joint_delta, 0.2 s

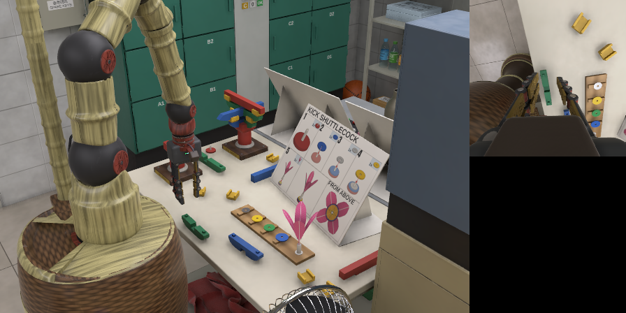R joints -38 4 43 116 1 18 -53, 326 235 108, 0 0 -100, 100 0 0, 42. Torso joints 289. Base. Camera -177 -1082 983, 40 79 -47, 88 -47 -3

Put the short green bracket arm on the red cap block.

R520502520514482465447500 B500500500
